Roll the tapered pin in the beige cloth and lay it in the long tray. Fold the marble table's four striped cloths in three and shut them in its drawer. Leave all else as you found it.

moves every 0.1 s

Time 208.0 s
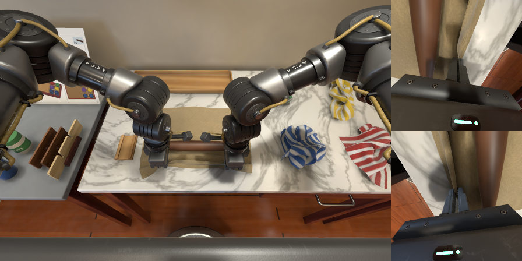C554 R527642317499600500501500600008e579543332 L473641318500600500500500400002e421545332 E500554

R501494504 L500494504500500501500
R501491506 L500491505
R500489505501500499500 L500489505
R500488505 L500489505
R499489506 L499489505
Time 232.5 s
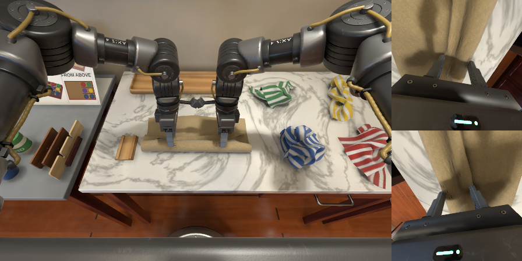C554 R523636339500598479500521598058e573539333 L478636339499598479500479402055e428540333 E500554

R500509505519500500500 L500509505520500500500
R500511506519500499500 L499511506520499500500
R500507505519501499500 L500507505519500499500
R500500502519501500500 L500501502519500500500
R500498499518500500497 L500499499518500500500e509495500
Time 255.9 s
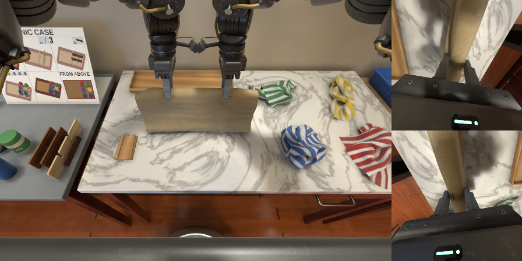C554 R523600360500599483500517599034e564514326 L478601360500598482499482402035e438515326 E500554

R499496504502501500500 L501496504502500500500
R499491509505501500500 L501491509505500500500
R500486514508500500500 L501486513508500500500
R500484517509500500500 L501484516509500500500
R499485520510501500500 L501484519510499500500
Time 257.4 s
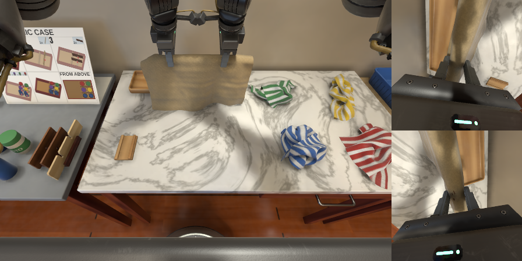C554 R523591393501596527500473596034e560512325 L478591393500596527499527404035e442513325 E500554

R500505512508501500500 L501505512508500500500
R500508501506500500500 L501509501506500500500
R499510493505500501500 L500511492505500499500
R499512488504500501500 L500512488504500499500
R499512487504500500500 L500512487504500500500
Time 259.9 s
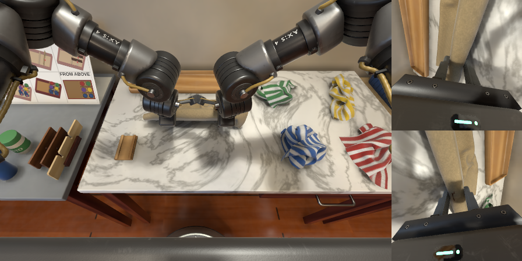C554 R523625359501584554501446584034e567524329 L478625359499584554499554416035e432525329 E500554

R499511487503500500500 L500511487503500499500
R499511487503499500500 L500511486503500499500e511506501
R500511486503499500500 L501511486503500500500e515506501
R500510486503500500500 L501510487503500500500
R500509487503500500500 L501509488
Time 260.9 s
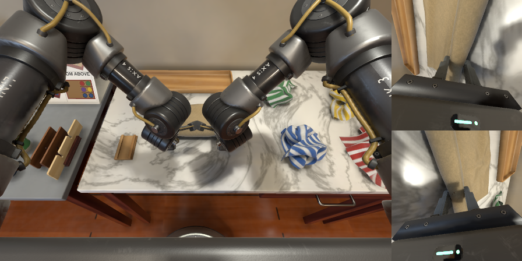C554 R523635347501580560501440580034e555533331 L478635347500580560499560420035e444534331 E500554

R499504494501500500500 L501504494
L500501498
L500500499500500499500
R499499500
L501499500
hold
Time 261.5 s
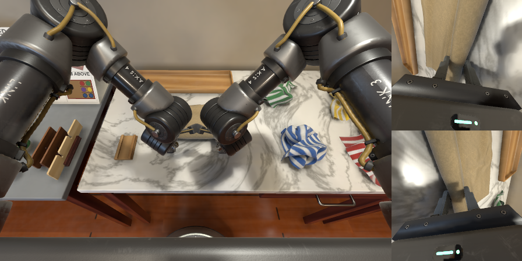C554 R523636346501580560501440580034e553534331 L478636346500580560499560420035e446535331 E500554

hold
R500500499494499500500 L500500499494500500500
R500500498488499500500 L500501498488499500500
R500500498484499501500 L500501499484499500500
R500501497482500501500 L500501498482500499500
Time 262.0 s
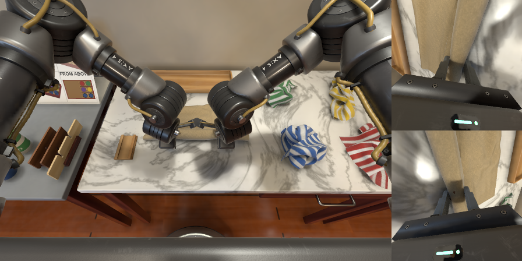C554 R523636345501589545500455589034e562533331 L478637345499589545500545411035e438534331 E500554

R500501497481500501500e525494499 L501500498481500499500e474494499
R500500496482499501500 L500500497482500499500
R499499496482499501500 L500500497482500499500
R500500496482499501500 L500500497481500499500
R500500497481500500500 L500500498481500500500
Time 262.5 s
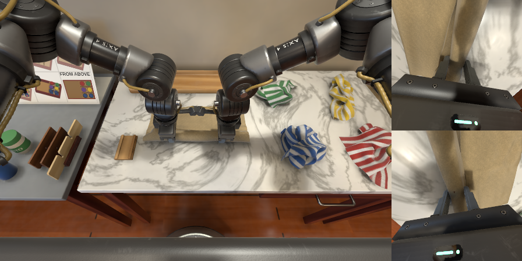C554 R523637343500599517500483599034e572531331 L478637344500599516499516401035e428533331 E500554

R499500497481500500500 L500500497482500500500
R500500496482499500500 L500500497482499500500
R500500496482499501500 L500500497482499500500
R500500496482500500500 L500500496482500500500e512504501
R500500496482500500500 L500500496482500500500e516505501
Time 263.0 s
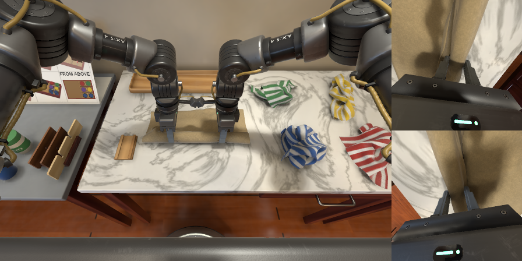C554 R523637342500598480500520598034e571534331 L478637342500598480499480402035e430535331 E500554

R500500496481500500500 L500500497482500500500e517509502
R500500496481499500500 L500500496482500500500
R500500496482499500500 L500500496482500501500
R500500495482500500500 L499500496482500501500
R500499496483500500500 L500499496483500500500
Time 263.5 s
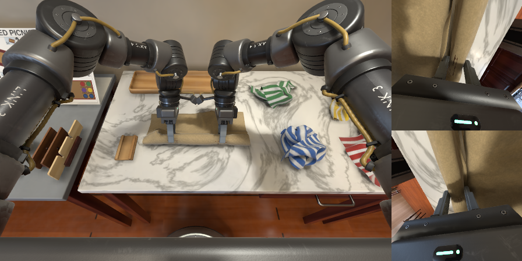C554 R523637340499586449500551586034e560541332 L478637340500586449499449414035e442542332 E500554

R500499497485500500500 L500499497486500500500
L500499499491500501500
R500499498497500500500
L501499499500500500500
hold
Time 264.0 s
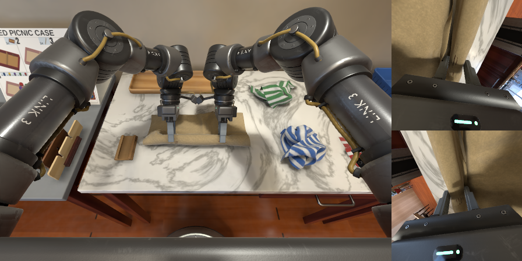C554 R523637339499580440500560580034e551545332 L478637340500580440499440420035e452546331 E500554

hold
hold
hold
L500499497500499500514
L499497496501499500523
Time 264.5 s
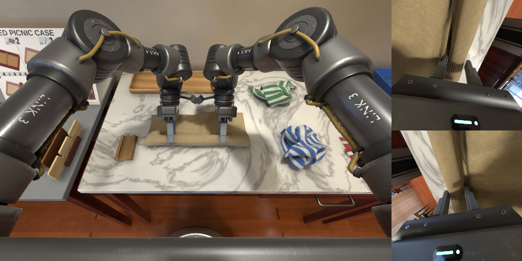C554 R523637339499580440500560580034e551545332 L478637339500580440500440420047e451545331 E500554

L499494500504500500500
L499492505507500500510
L499489507512500500500
L499489507516500500500
L498493503518500500500
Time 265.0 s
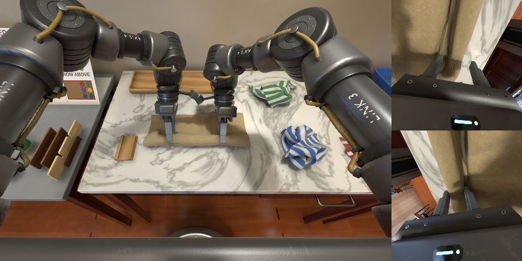C554 R523637339499580440500560580034e551545332 L477632341500590457500457410064e440538332 E500554

L498497499518500500500
L499500498518500500500
L499500498518500500500
L498500497518500499500
L498500497518500499500
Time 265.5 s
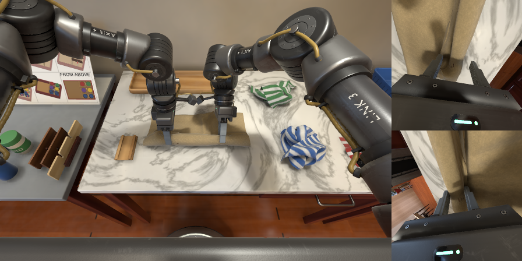C554 R523637339500580440500560580034e551545332 L476632340500599489500489401064e426533331 E500554

L498500497518500500500e493490497
L498499498518500500500
L498499497518500500500
L498500498518500500500
L498505500517500500500
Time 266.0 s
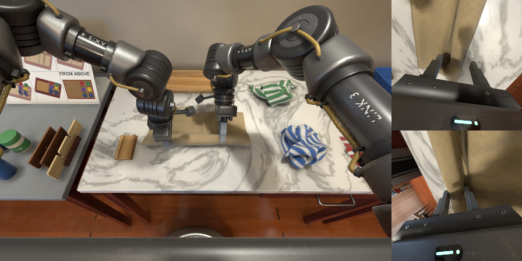C554 R523636339500580440500560580034e551544332 L475631339500597522500522403064e425529330 E500554

L499510502516500500497
L500513503514500500500
L500513504511500500500
L501509502506500500500
hold
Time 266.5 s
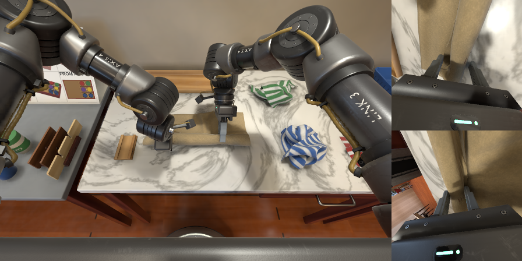C554 R523636339500580440500560580034e551544332 L475637340500591540500540409061e431535331 E500554

L500500500
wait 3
L500500500500500500497
hold
hold
L500499500500500500497
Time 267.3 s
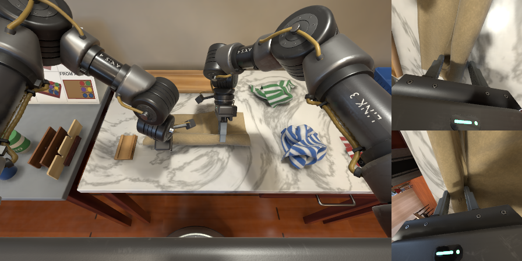C554 R523636339500580440500560580034e551544332 L475637341500592540500540408058e431535331 E500554

hold
L500500499501500500497
hold
L500500500500500500497
hold
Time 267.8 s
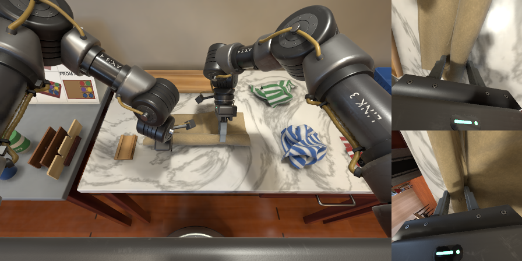C554 R523636339500580440500560580034e551544332 L475637341500591541500541409049e432535331 E500554

L500500500500500500497
hold
L500500499500500500497
hold
L500499500500500500497
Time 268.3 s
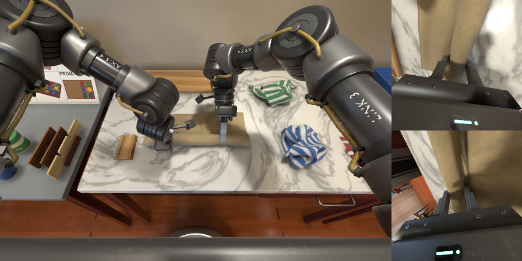C554 R523636339500580440500560580034e551544332 L475637341500591541500541409043e432535331 E500554

hold
L500500500500500500497
hold
L500500500500500500497
hold
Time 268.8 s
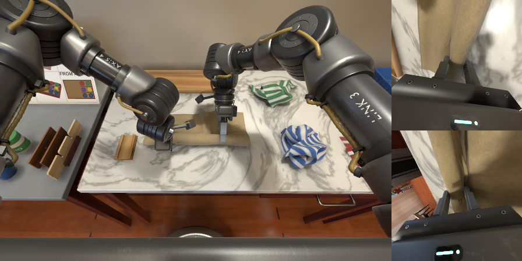C554 R523636339500580440500560580034e551544332 L475637341500591541500541409036e432535331 E500554

L500499500500500500497
hold
L500500500500500500497
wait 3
R499498499500499500515
R499496498501500500524
R500493500504500500500
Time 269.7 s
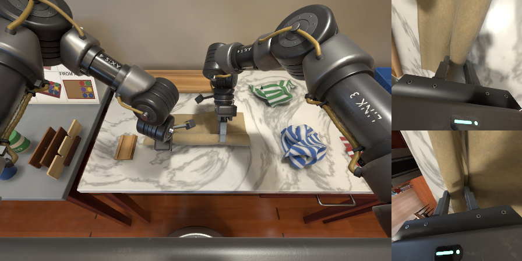C554 R523636339500580440500560580034e552543332 L475637341500591541500541409035e431535331 E500554

R501490504507500500524
R501488507512500500500
R501489507516500500500
R501493503518500500500
R502498499518500500500
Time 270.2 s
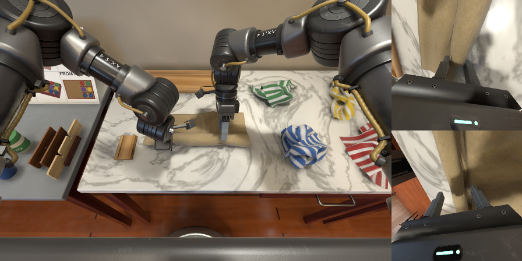C554 R523631341500592460501540592064e565535332 L475637341500591541500541409035e431535331 E500554

R502501497518500500500
R502501498518500500500
R501500498518499500500
R502500497518500500500
R502499497518500500500
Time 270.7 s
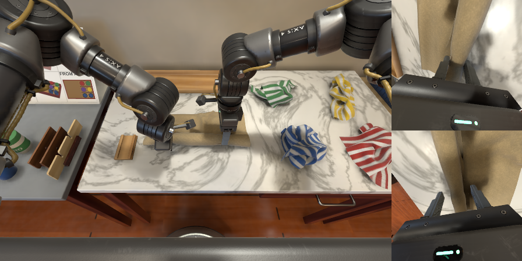C554 R524631340500600493500507600064e575530330 L475637341500591541500541409035e431535331 E500554

R502499498518500500500
R502499497518500500500
R502500497518500500500
R501505500518500500500
R501510502517500500500e481506503
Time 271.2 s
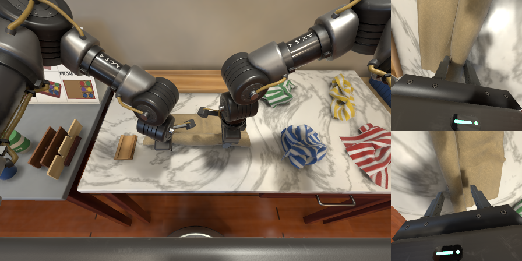C554 R525632339500597526500474597064e574529330 L475637341500591541500541409035e431535331 E500554

R501514504514500500500
R500514504511500500500
R500509502506500500500
hold
hold
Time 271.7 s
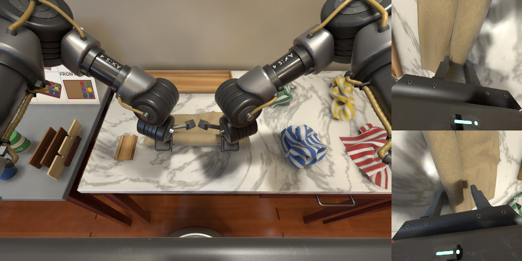C554 R525637340500591541501459591064e568533331 L475637341500591541500541409035e432535331 E500554

R500499500500500499497
hold
R499500500500500500497
R500500500500500500497
hold
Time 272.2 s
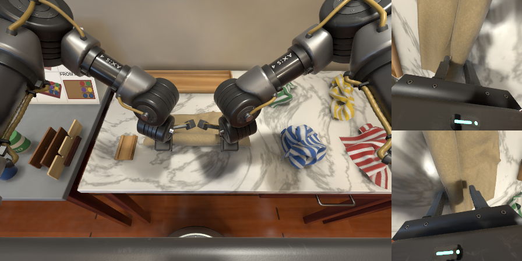C554 R525637340500591541500459591058e567533331 L475637341500591541500541409035e432535331 E500554

R500500500500500500497
hold
R500500500500500500497
hold
R500499500500500500497
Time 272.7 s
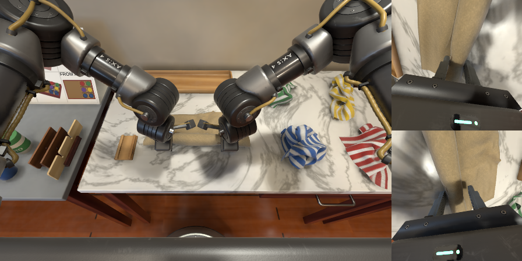C554 R525637341500591541500459591052e567533331 L475637341500591541500541409035e432535331 E500554

hold
R500500499500500500497
hold
R500500500500499500497
hold
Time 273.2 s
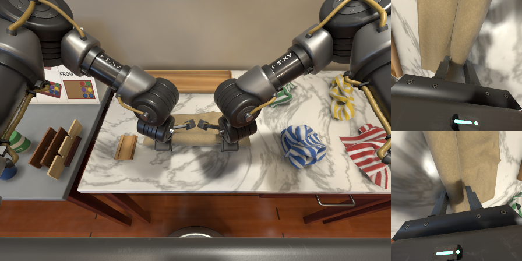C554 R525637340500591541500459591043e567533331 L475637341500591541500541409035e432535331 E500554

R500500500500500500497
hold
R500500500500500500497
hold
R500499500500500500497
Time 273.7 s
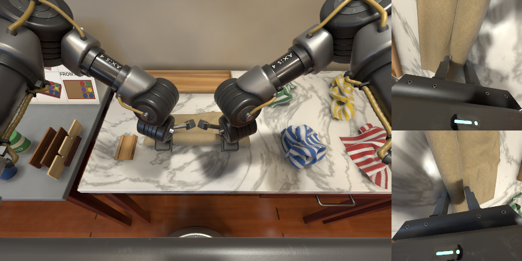C554 R525637341500591541500459591037e567533331 L475637341500591541500541409035e432535331 E500554

hold
R500500499500500500497 L500499499500500500497
hold
R500500500500500500497
hold
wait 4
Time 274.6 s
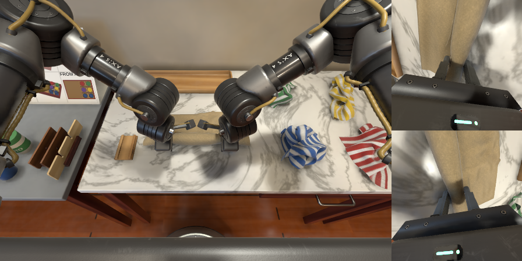C554 R525637341500591541500459591034e567533331 L475637341500591541500541409035e432535331 E500554

R500499499496500500500 L500499500496500500500
R500499499491501500500 L500499500491500500500
R501499500487501500497 L499498501487500500497
R501499500484500501500 L499498500484501500500e485495498
R501498499482500501500 L499498500483500500500
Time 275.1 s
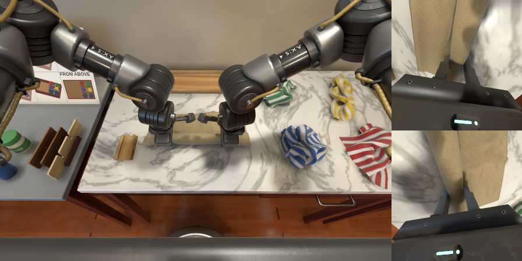C554 R526637340500597524501476597034e574532331 L475637341500597524499524403034e426534331 E500554

R501498498482500500500 L500498499482500500497
R500499498482500500500 L500499499482500500497
R500500499482500500500 L500500499482500500497
R500500499482500500500 L500500499482500500500
R500499499481500500500 L500500499481500500500
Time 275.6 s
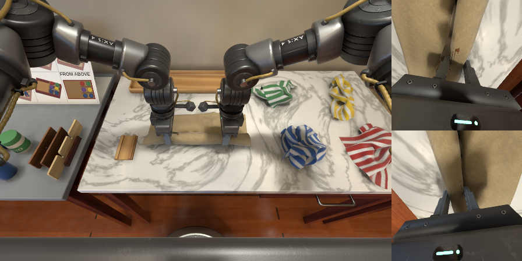C554 R526636340500600491501509600034e576534331 L475636340500600491499491400033e425536331 E500554

R500500498482500501500 L500499499482500500500
R500500498482500501500 L500500499482500500500
R500500499482500500500 L500500498482500501500
R500500499482500500500 L499500498482500501500
R500501498482500500500 L499501499482500500500
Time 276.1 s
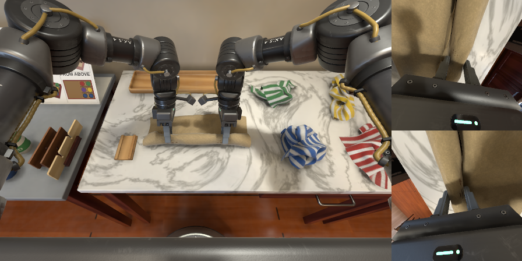C554 R526636339500592462501538592034e567539332 L475636340499592461499461408034e434541332 E500554

R500501498482500500500 L499501499483500500500
R500500499485500500500 L500501499486500501500
R500500500489500500497 L500501499489500501500
R500500499494500500500 L500500499494500500500
L500500499
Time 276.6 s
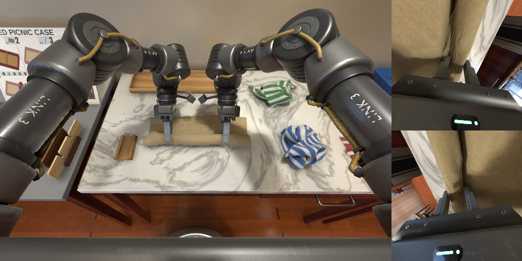C554 R526636339499579439501561579034e552545332 L475636340500579439499439421034e450547331 E500554

hold
R500500500
hold
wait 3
L500499499499500500500
L500499498499500501510
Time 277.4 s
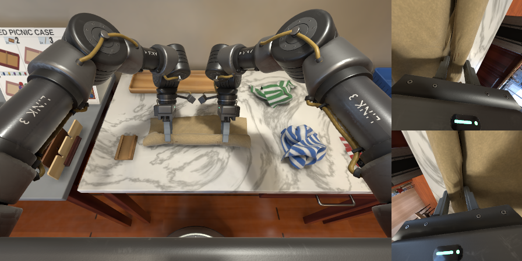C554 R526636339499579438500562579034e552545332 L475636339500579439499439421034e450547331 E500554

L500498497499500501509
L501497497500500500521
L500495499502500500500
L499494503504500500521
L500490507509500500500
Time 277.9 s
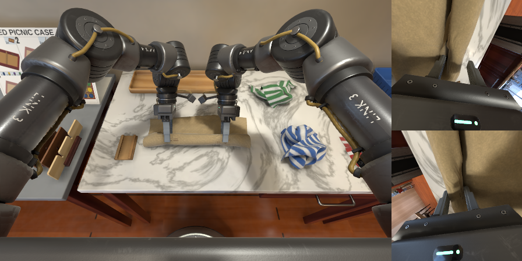C554 R526636339499579439500561579034e552545332 L475634339499580441500441420058e448545331 E500554

L500487509513500500500e472477501
L500490506516500500500
L500496500517501500500
L500500498518500499500
L501501498518500499500
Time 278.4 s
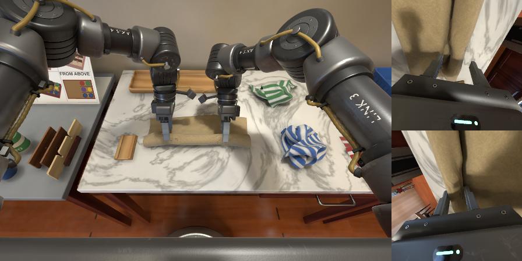C554 R526636339499579439500561579034e552545332 L475631341498593463499463407064e431535331 E500554

L501500498518500499500
L501500497518500500500
L500500497518500500500
L500500497517500500500
L500499498517500499500
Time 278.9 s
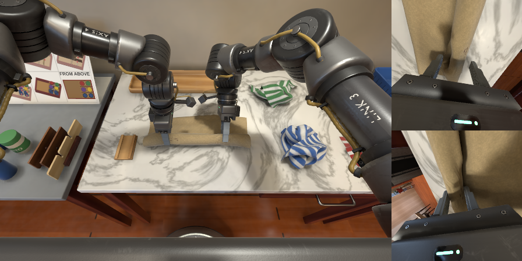C554 R526636339499579439500561579034e552545332 L475631340499600498499498400064e423532330 E500554

L500499498518500500500
L500499497518500500500
L500500497517500500500e510497501
L500505500517500500500
L500511503517500500497
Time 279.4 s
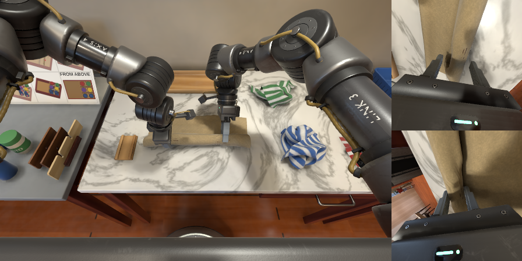C554 R526637339499579439500561579034e552546332 L475632339500595530500530405064e427532331 E500554

L501514504514501500500
L500512505511501500497
L500508503
L500503501502500500500
hold
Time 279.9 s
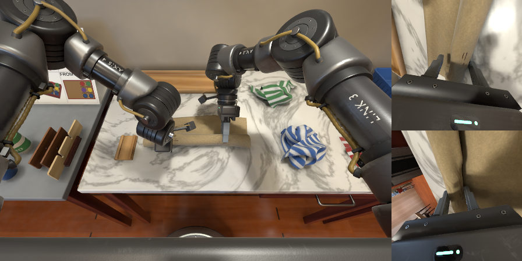C554 R526637339499579439500561579034e552545332 L475637341500589545499545411061e432537332 E500554

hold
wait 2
L500500500500500500497
hold
hold
L500500500500500500497
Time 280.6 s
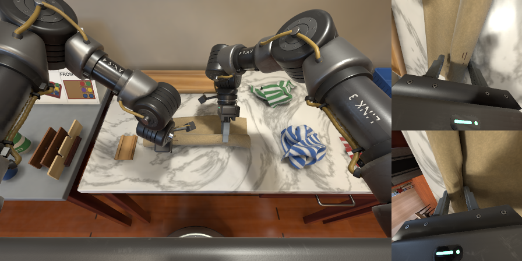C554 R526637339499579439500561579034e552545332 L475637341500589545499545411055e433537332 E500554

hold
L500499500500500500497
hold
L500500500500500500497
hold
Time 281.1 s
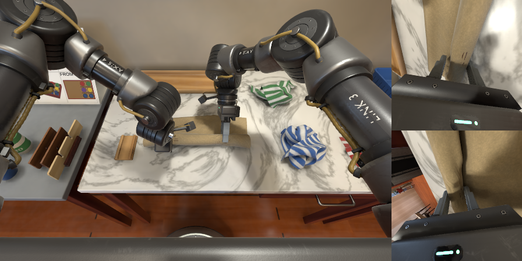C554 R526637339499579439500561579034e552545332 L475637341500589545499545411049e432537332 E500554

L500500500500500500497
hold
L500500499500500500497
hold
L500500500500500500497
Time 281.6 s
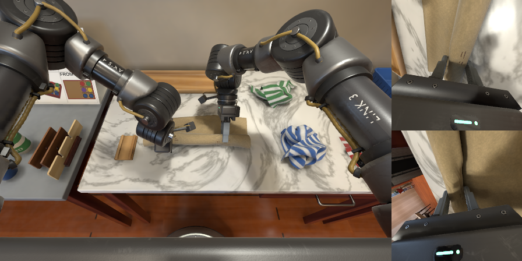C554 R526637339499579439501561579034e552546332 L475637341500589545499545411040e432537332 E500554

hold
L500499500500500500497
hold
L500500500500500500497
L500500500e501498500
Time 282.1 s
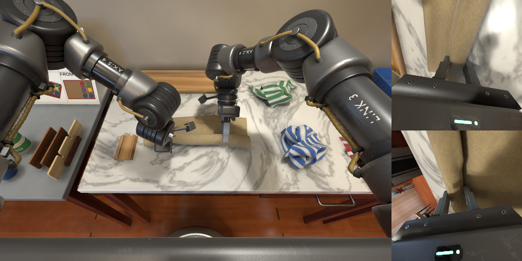C554 R526637339499579439501561579034e552546332 L475637341500589545499545411035e432537332 E500554

L500500500500500500497e501498500
Le501499500
L500500500500500500497
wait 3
R500499499
R500498498500499500508
R500497498
